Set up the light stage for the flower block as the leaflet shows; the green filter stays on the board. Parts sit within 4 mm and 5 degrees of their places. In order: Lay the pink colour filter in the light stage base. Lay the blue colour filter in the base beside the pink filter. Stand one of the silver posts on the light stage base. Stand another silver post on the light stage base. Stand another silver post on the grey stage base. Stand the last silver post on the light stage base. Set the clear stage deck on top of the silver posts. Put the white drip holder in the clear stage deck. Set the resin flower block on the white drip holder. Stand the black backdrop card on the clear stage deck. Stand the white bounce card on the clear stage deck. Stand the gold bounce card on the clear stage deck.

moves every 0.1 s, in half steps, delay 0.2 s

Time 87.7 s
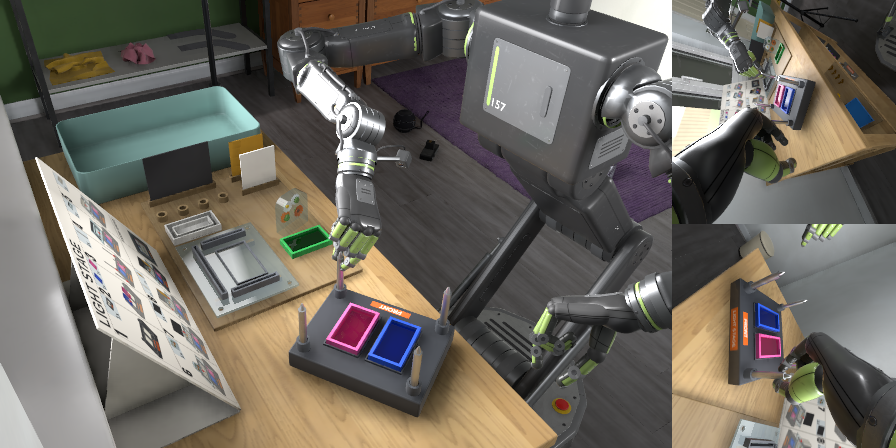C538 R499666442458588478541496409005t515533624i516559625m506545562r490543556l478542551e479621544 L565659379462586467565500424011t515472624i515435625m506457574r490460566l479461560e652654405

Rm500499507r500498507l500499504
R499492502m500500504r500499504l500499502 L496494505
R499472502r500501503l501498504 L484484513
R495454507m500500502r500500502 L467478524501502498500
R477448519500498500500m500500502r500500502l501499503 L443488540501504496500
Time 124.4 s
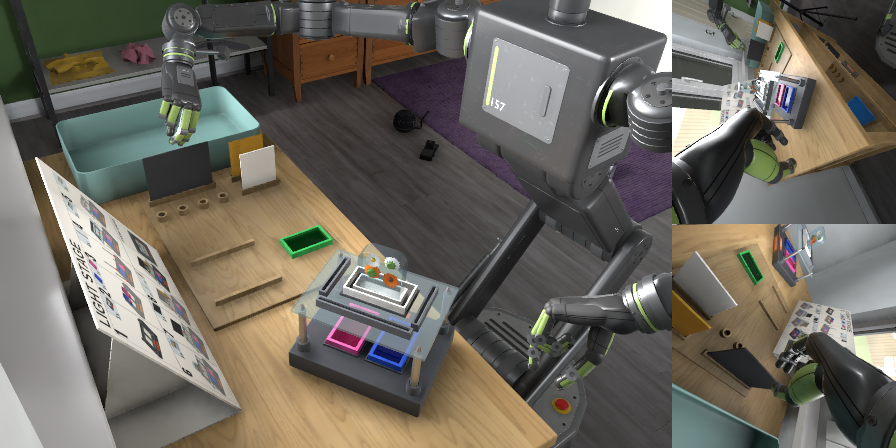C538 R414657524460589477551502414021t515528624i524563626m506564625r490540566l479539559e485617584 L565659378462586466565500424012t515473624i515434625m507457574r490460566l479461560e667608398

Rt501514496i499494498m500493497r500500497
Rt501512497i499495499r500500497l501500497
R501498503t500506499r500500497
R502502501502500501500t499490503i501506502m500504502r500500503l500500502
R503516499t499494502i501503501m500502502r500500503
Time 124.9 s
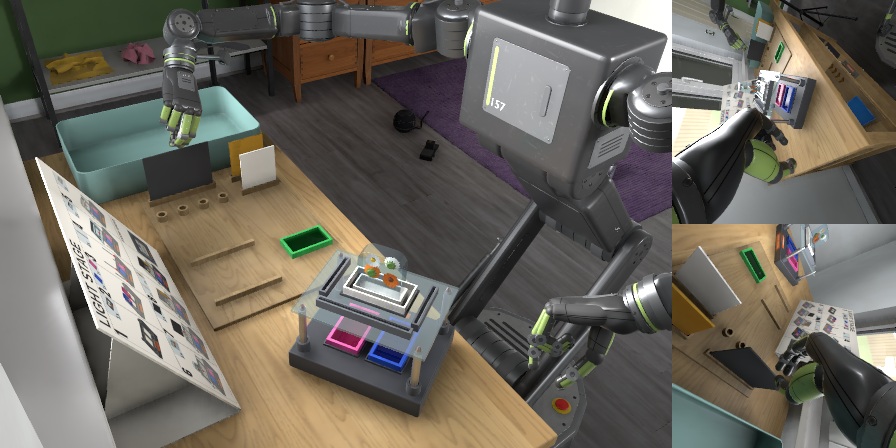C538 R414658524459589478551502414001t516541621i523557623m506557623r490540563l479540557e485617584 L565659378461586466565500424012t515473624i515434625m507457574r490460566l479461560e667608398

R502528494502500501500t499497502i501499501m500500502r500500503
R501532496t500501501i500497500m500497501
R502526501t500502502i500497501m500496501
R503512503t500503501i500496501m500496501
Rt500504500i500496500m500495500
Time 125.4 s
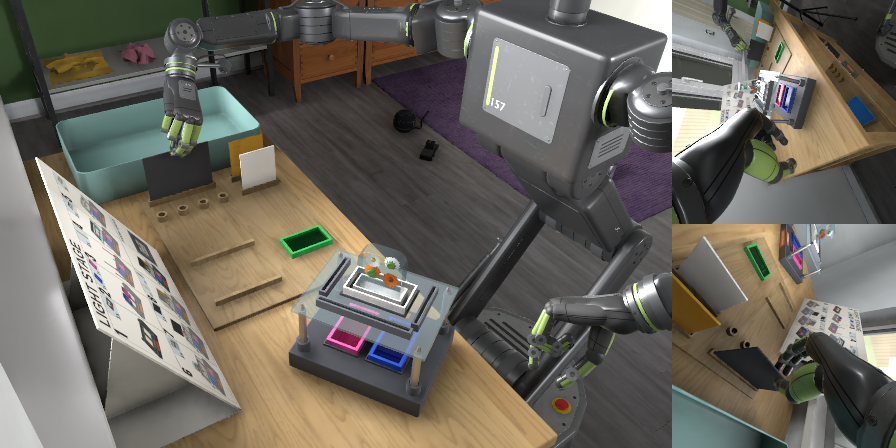C538 R414664523459589479551503414007t515536624i524558625m506558625r490540566l478539559e485619583 L565659378462586466565500424012t515473624i515434625m507457574r490460566l479461560e667608398

Rt500506500i500493500m500495500
Rt500505499i499497499m500498499
Rt501510496i499496498m500496497r500501498l501500498
Rt502516494i498493496m500494496r500500497
Rt502516494i499496497r500500497l501500497
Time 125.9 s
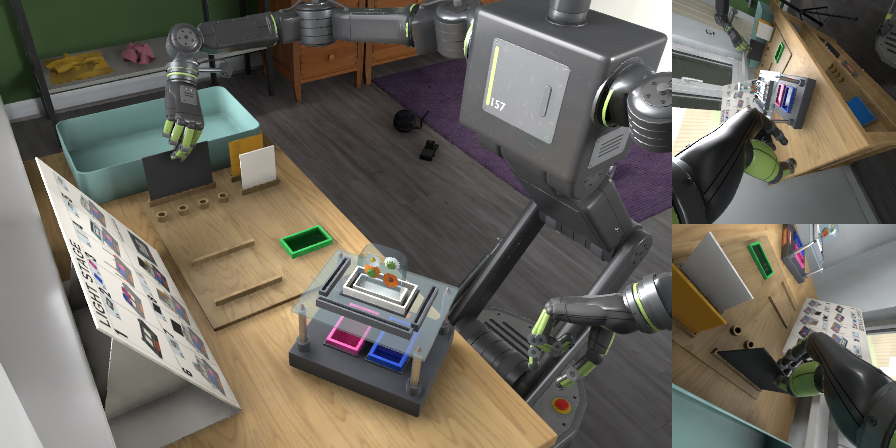C538 R414665523459589479551503414000t515538625i524554627m506554626r490540566l478540559e485620584 L565659378461586466565500424012t515473624i515434625m507457574r490460566l479461560e667608398

Rt502517494i498493496m499493497r500500497
Ri498492497m499492497r500500497l500500498
Rr500500497l500500498
R503496499
Rr500501497l500501498
hold
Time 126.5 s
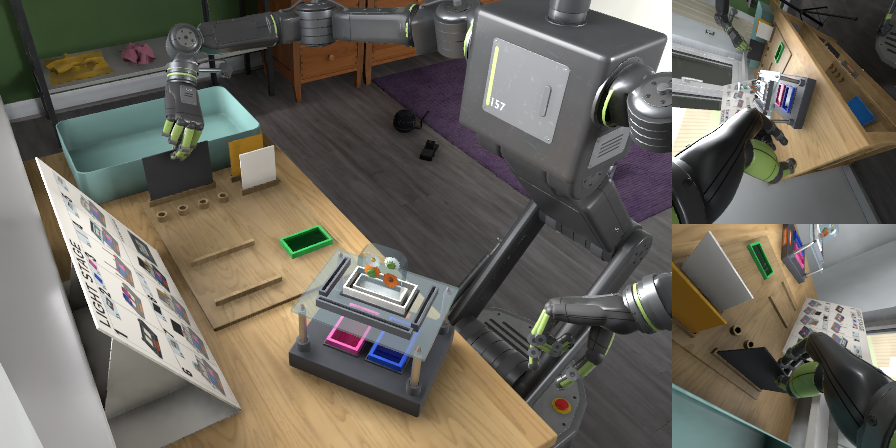C538 R414665523459589479551503414000t515540624i523553626m506553626r490540560l479540555e485620584 L565659378462586466565500424012t515473624i515434625m507457574r490460566l479461560e667608398

Rl500501498
Rr500501498l500501498
hold
R502482501
R502460501r499502499
R513442488500502500500
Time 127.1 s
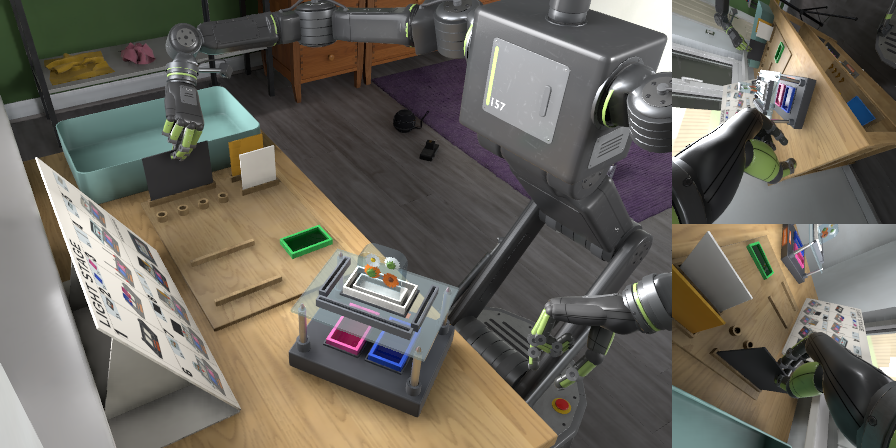C538 R414665523459589479551503414000t515540624i523553626m506553626r490541556l478541551e485619584 L565659378462586466565500424012t515473624i515434625m507457574r490460566l479461560e667608398

R528434468500508500500
R543438446498514499500
R555448431498518499500
R562458426497518501500e504482512
R561460423497518501500e499480502
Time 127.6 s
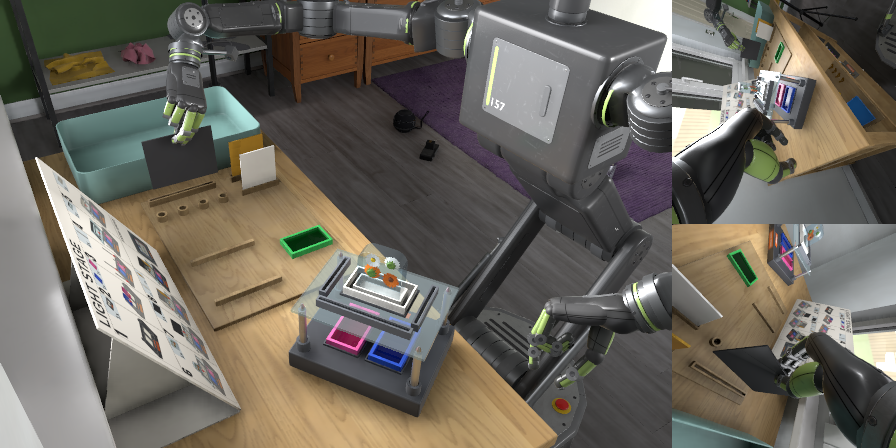C538 R419652517458589481547503412000t515540624i523553626m506553626r490543556l478542551e486616587 L565659378462586466565500424012t515473624i515434625m507457574r490460566l479461560e667608398

R561458423496518499500
R563458422496518499500
R562460426497520501500
R562460426497518501500
R562458424496518499500
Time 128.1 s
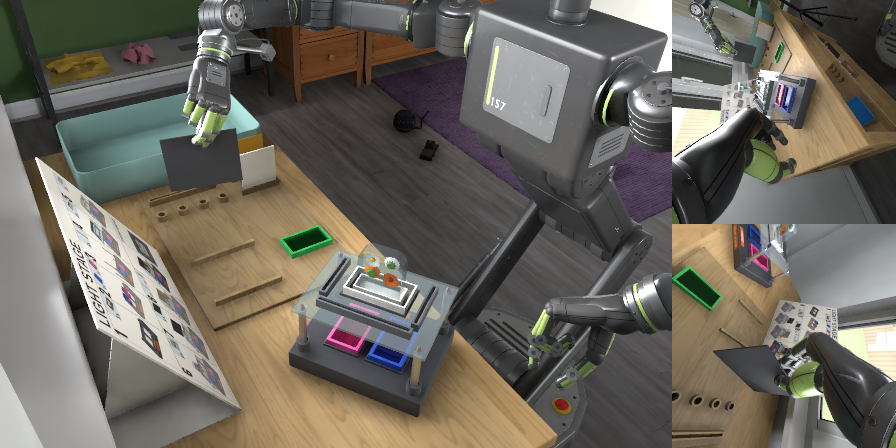C538 R436641496456589487531501405000t515540624i523553626m506553626r490543556l478542551e486612586 L565659378462586466565500424012t515473624i515434625m507457574r490460566l479461560e667607398

R561458423496518499500e482474452
R560458425498520499500
R562458426497520501500
R562460426496518500500
R562458426496518500500
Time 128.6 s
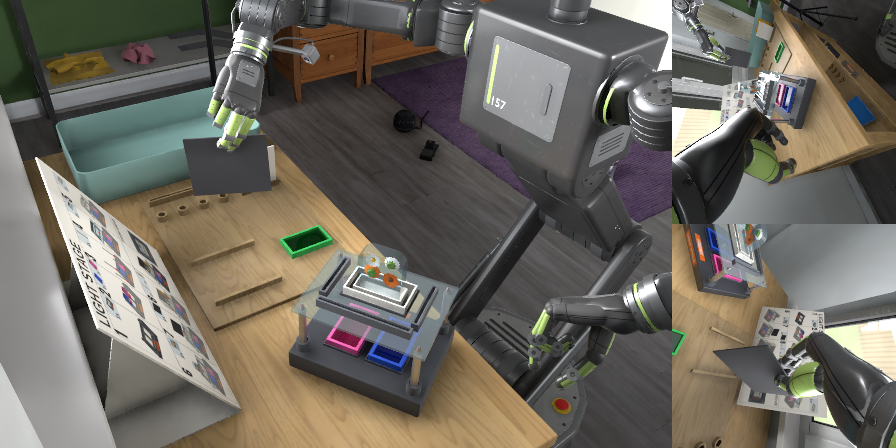C538 R452631475454589493514500401000t515540624i523553626m506553626r490543556l478542551e481606573 L565659378461586466565500424012t515473624i515434625m507457574r490460566l479461560e667607398

R562458426498518499500e495464410
R562458426498520499500e502458408
R562458426497520501500e509456407
R561458427496518500500
R561460427496518499500
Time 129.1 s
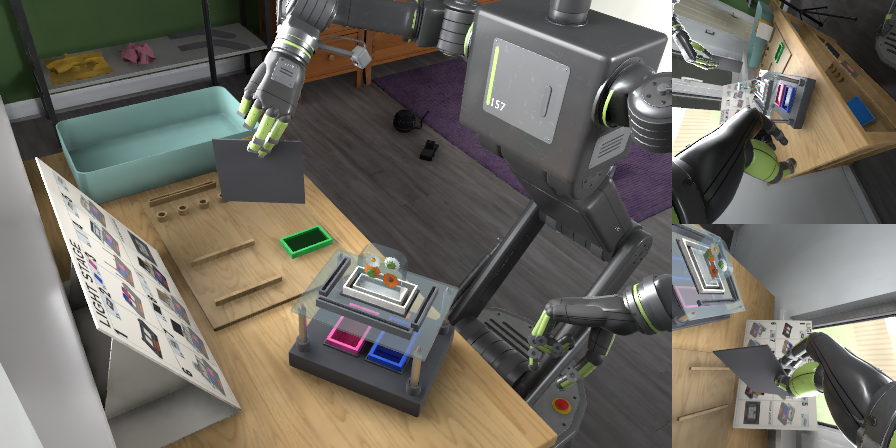C538 R469620455454589500497498400000t515540624i523553626m506553626r490543556l478542551e479598551 L565659378462586466565500424012t515473624i515434625m507457574r490460566l479461560e667608398

R561460427498518499500
R562458426497518501500
R562460426497518501500
R562462426497518501500e562460404
R561468427496518500500e568464409
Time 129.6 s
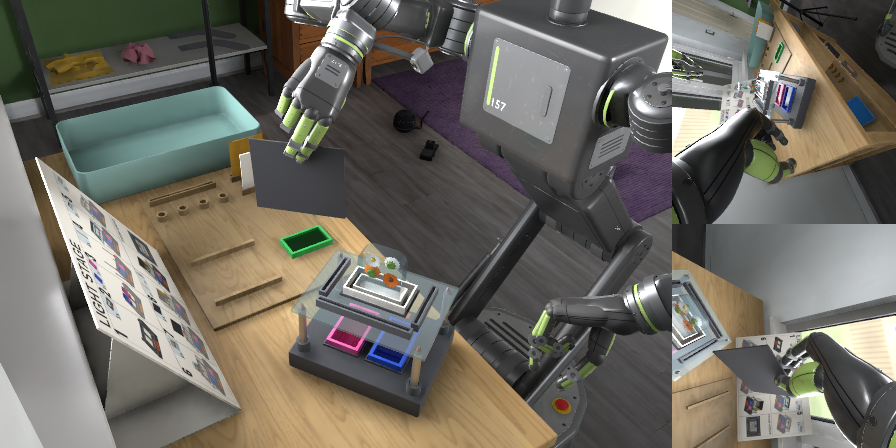C538 R487609432455589506478496403000t515540624i523553626m506553626r490543556l478542551e489585519 L565659377462586466565500424012t515473624i515434625m507457574r490460566l479461560e667607398

R562486426496520500500e576472412
R562508426497520501500e583480417
R551538436497514501500e568498432
R541568452497510501500e545524447
R524584473497508501500e520538465
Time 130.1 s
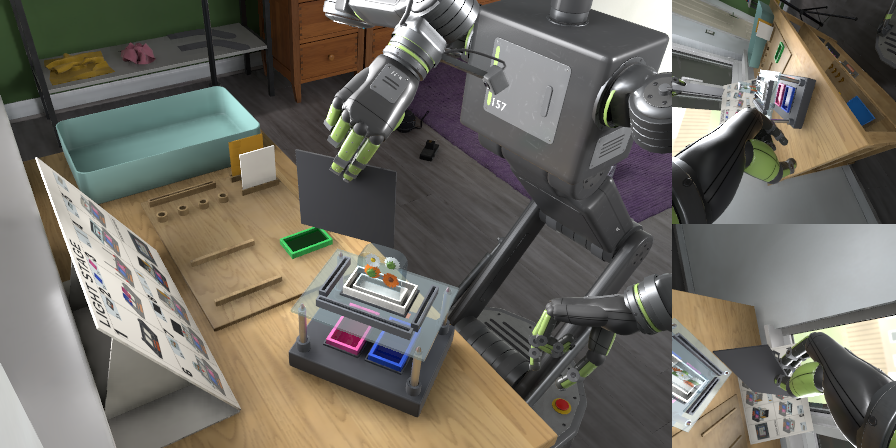C538 R502606413456589513462495408000t515540624i523553626m506553626r490543556l478542551e505579501 L565659377462586466565500424012t515473624i515434625m507457574r490460566l479461560e667607398

R511584489e500548478
R503570497e493546486
R502552501
R503528503
hold
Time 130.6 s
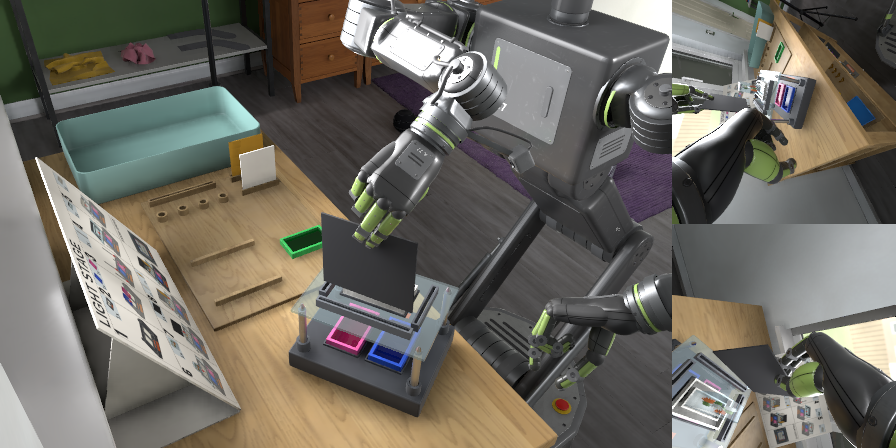C538 R508626406457589515456493410000t515540624i523553626m506553626r490543556l478542551e510588492 L565659378461586466565500424012t515473624i515434625m507457574r490460566l479461560e667607398

R500498504
hold
hold
hold
hold
R499498504
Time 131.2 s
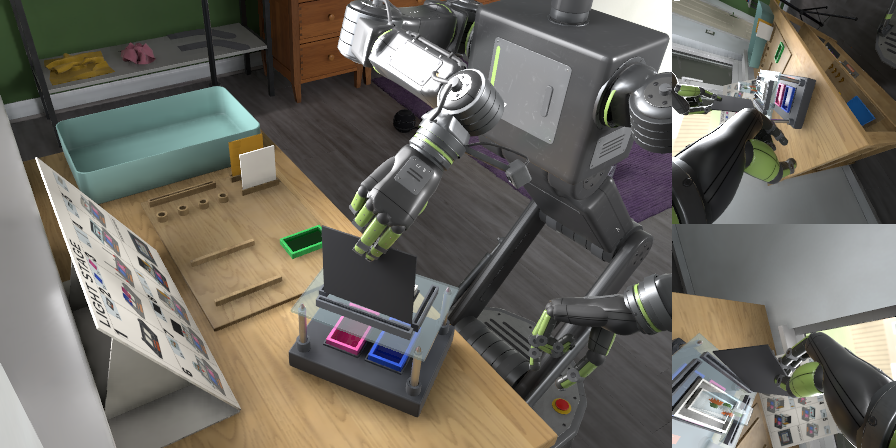C538 R508630406457589514457493410000t515540624i523553626m506553626r490543556l478542551e509590492 L565659377461586466565500424012t515473624i515434625m507457574r490460566l479461560e667607398

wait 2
R502506501504494501500
R503514499507490505500
R502514501505492504500
R499508502
R499506504
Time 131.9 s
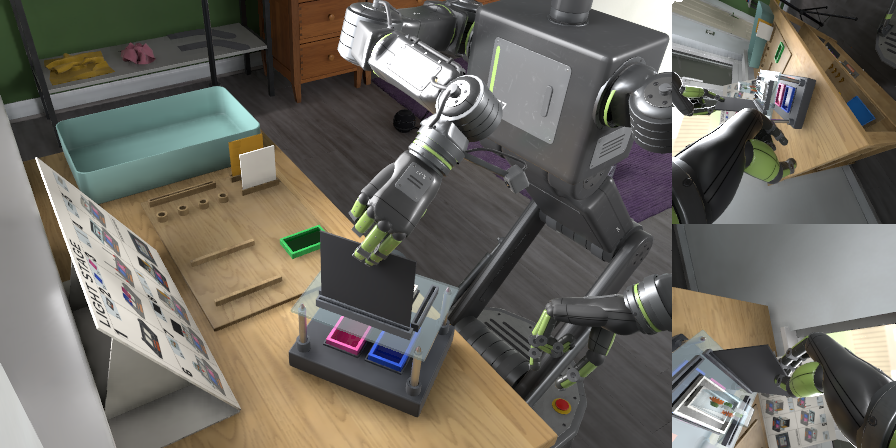C538 R508632405454588515461495408000t515540624i523553626m506553626r490543556l478542551e509591492 L565659378461586466565500424012t515473624i515434625m507457574r490460566l479461560e667607398

R500508504
R501510503
R501512503
R501514503
R501514503
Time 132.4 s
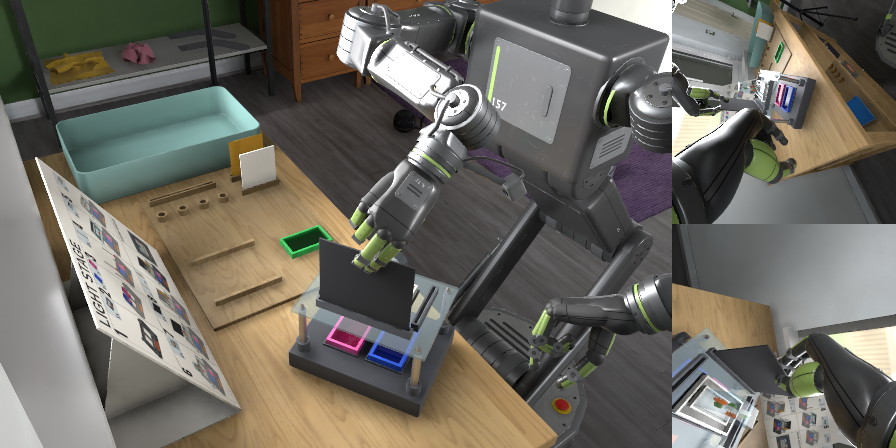C538 R507635405454588515461496408000t515540624i523553626m506553626r490543556l478542551e508592492 L565659378461586466565500424012t515473624i515434625m507457574r490460566l479461560e667607398

hold
R500502504
hold
hold
Rt501511496i499494497m500494497
R501500503t500504499i500498499m500498499
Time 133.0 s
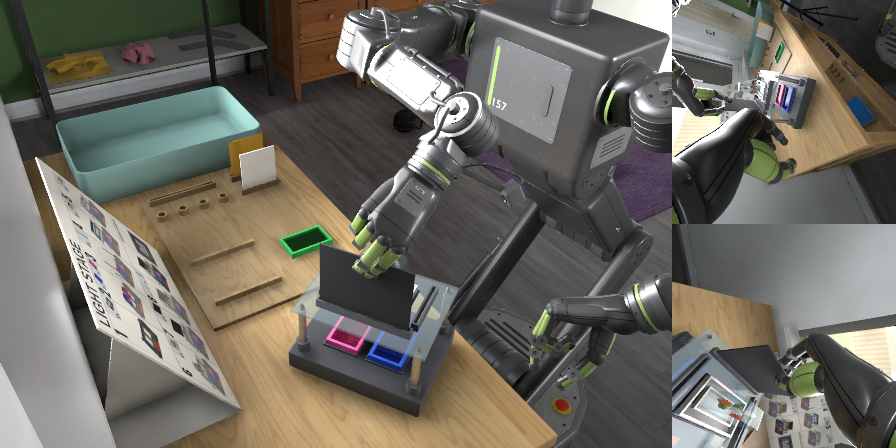C538 R507637405454587515461495408000t515540624i523553626m506553626r490543556l478542551e508594491 L565659378461586466565500424012t515473624i515434625m507457574r490460566l479461560e667607398

R501498503t500499500i500501500m500501500
R500494504t500497500i500503500m500503500
R500476504t500495500i500505500m500505500
R499452508t500490500i499511500m500511500r500498504l500499501
R492436525500496500500t500493500i500508500m500508500r500499504l501498505
R483438547501490498500i500504500r500498507l500499504e469462541
R471468573501484498500r500500504l500499503
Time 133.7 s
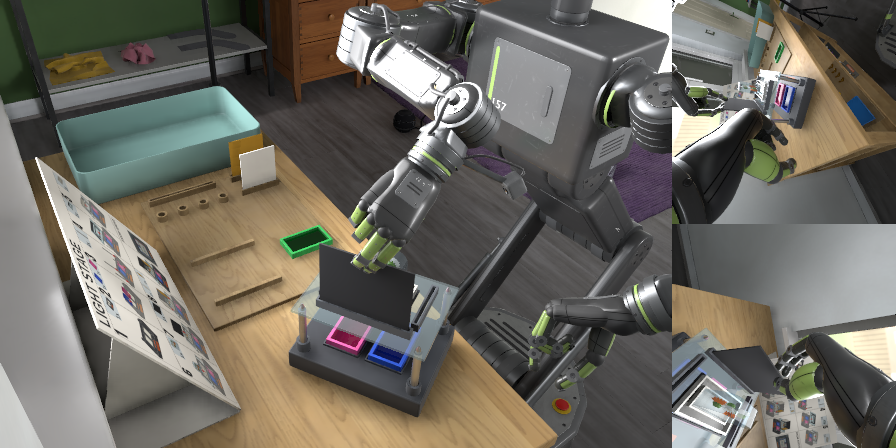C538 R507632405454588515462495408011t515534625i524559626m506559626r490542557l478541551e508592492 L565659377461586466565500424012t515473624i515434625m507457574r490460566l479461560e667607398

R463502593501482498500r500501503l500500502
R459522598501482496500r500500502
R459526598501480496500t500501500r500500502l501500502
R461526599501480498500e442520608
R463526599503480499500r500499501l500500502e452522610
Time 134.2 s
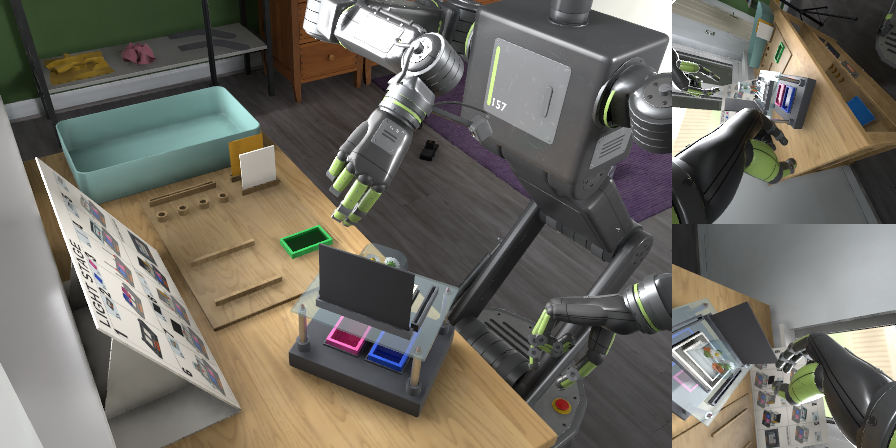C538 R500627424453588509475496403019t515530625i524564626m507564626r490542563l478540557e492589512 L565659378461586466565500424012t515473624i515434625m507457574r490460566l479461560e667608398

R463524599503480497500r500499501e461526616
R461526599501480496500l500500501e473526618
R460528600501480496500r500500501
R460524600503480497500
R462524597503480497500
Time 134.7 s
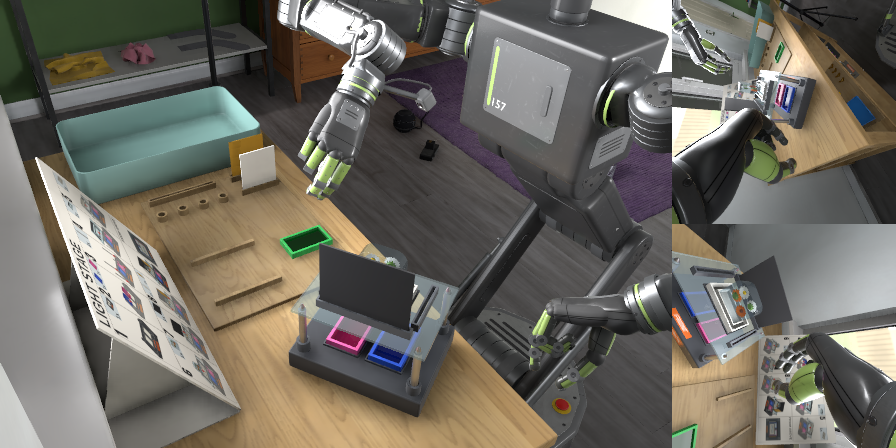C538 R489634450454589500494497400018t515531625i524563626m507564626r490540565l478540559e480595543 L565659378461586466565500424012t515473624i515434625m507457574r490460566l479461560e667608398

R462524597501480496500
R461526599501480498500
R459524598501480498500
R460526600501480496500
R461524599501480496500
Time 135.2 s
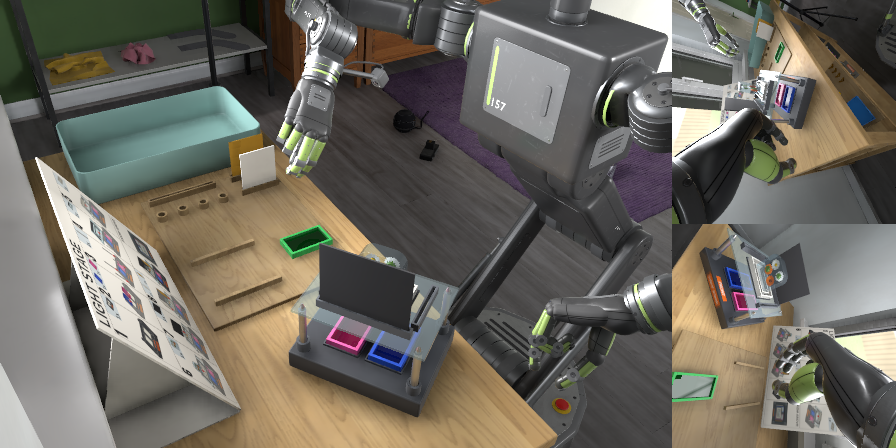C538 R479641475456590492513498401018t515531625i524563626m507564626r490541566l478539559e482604577 L565659378461586466565500424012t515473624i515434625m507457574r490460566l479461560e667608398

R461526599503480499500
R461526599503480499500
R462524597501480498500
R461524594501480496500
R461526599503478497500
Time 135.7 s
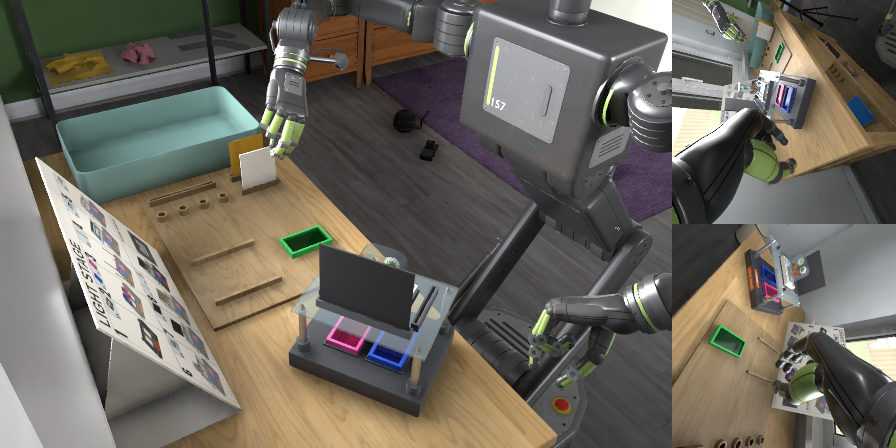C538 R468648501460590485530498405018t515531625i524563626m507564626r490541566l478539559e496609603 L565659378461586466565500424012t515473624i515434625m507457574r490460566l479461560e667608398

R462526595503478499500
R465532589501480498500
R470538576501484498500
R481542548503490499500
R493538519502496501500
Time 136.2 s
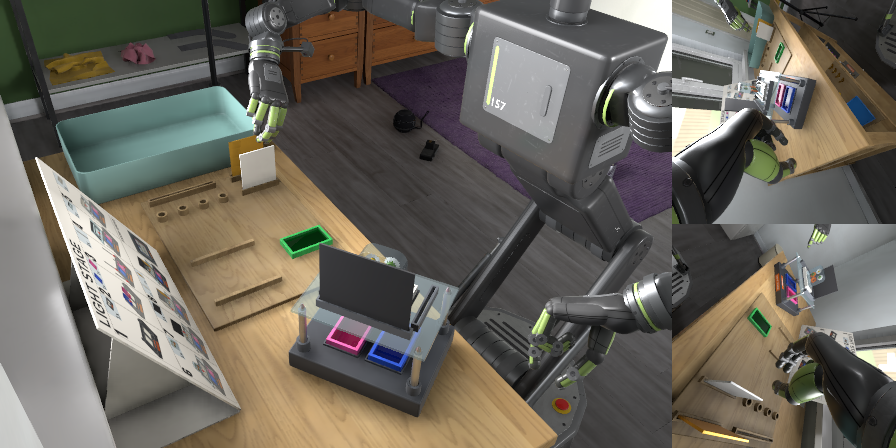C538 R458655526465591479547498412018t515531625i524563626m507564626r490541566l478539559e507610613 L565659378461586466565500424012t515473624i515434625m507457574r490460566l479461560e667608398

R499524502
hold
hold
R500498500
hold
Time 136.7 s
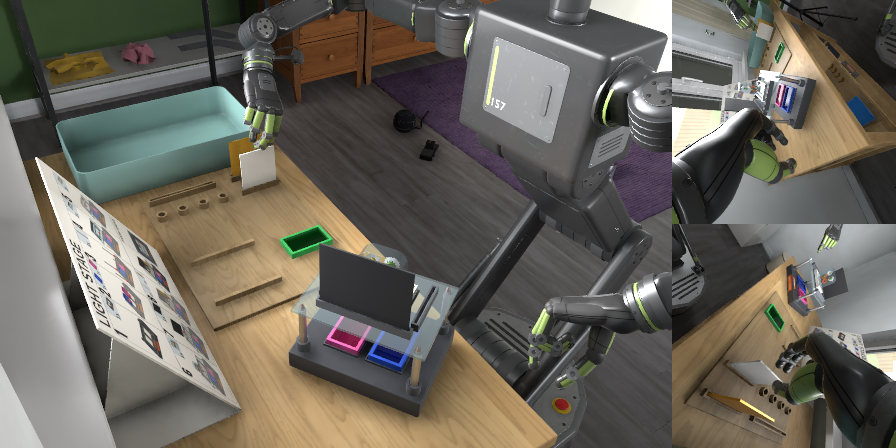C538 R455663532466591478551498414018t515531625i524563626m507564626r490541566l478539559e508610614 L565659378461586466565500424012t515473624i515434625m507457574r490460566l479461560e667608398

hold
R501500498
hold
R501500498
hold
R500498500
hold
R501506498t501504499i500498499m500498499
R501518496501498498500t501508498i500495499m500495498r500500498l501500499
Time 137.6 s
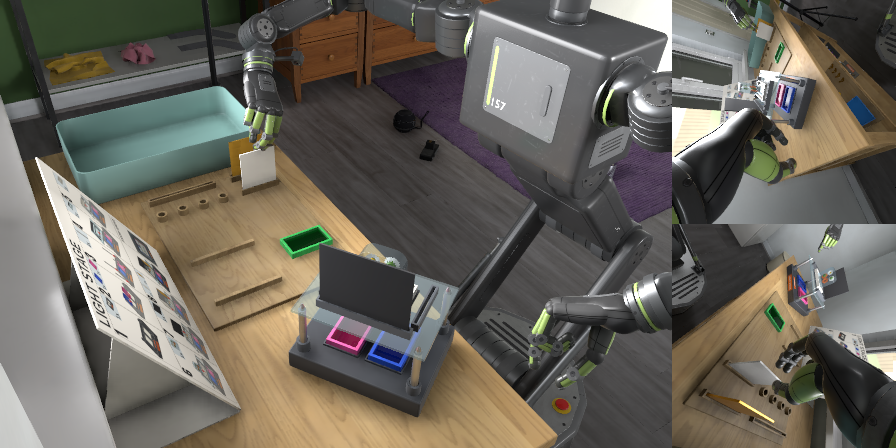C538 R455663532466591478551498414018t515531625i524563626m507564626r490541566l478539559e508610614 L565659378461586466565500424012t515473624i515434625m507457574r490460566l479461560e667608398

R501528498t500505500i500495500m500495500r500499500l501500500
R501530498m500496501
R503522499t499501501i500496500m500496501r500500501
R502510501t500503500i500495500m500495500
Rt500504500i500495500m500494500
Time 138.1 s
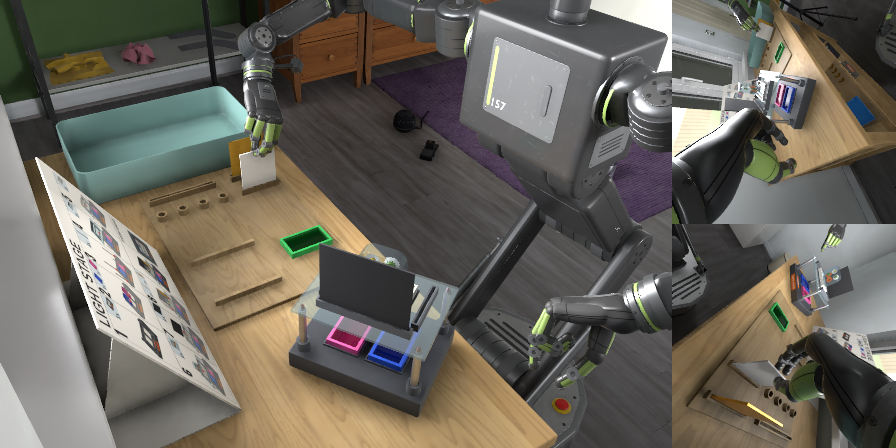C538 R455669532467592478552498415008t515536624i524559625m507559625r490540566l479539559e507611613 L565659378461586466565500424012t515473624i515434625m507457574r490460566l479461560e667608398

Rt500504500i500495500m500494500
Rt500502499i500499499m500499499
Rt501508497i499497499m499498498r500500498l500500499
Rt502514495i498496498m499496497r500500497l500500497
Rt502514495i498494498m499494497r500500497
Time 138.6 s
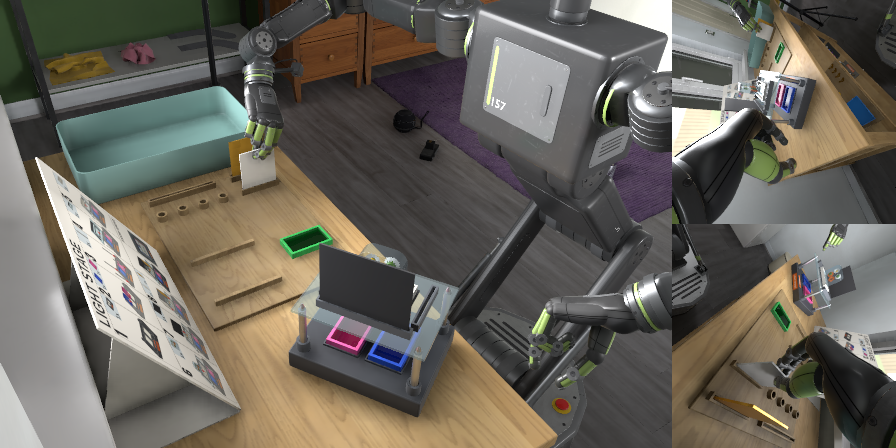C538 R455670532467592478552498415000t515538625i524553626m507553626r490540566l479539559e507611613 L565659378461586466565500424012t515473624i515434625m507457574r490460566l479461560e667608398

Ri499493497m500493496r500500497l501500498
R500486500t501513495r500500497l501501498
R500464500r500500497l501501498
R501438496m499493497r500500497l500500498
R506414490r500501497l500500498
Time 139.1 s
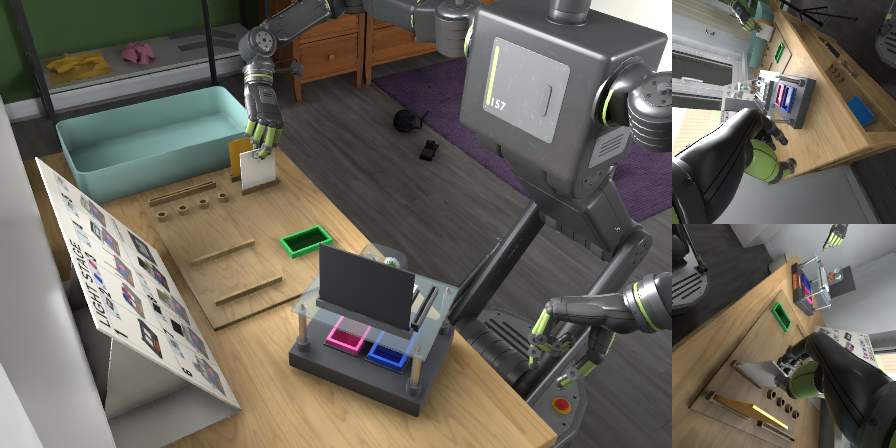C538 R455669532467592478552498415000t515540624i524553625m507553625r490540562l479540556e507611613 L565659378461586466565500424012t515473624i515434625m507457574r490460566l479461560e667608398

R516408476500498500500
R529416453500494500500r500501498l500501498
R539434434500490500500
R547452420498488499500e465490469 Le500502500
R551464415499488497500r499501499l500501499
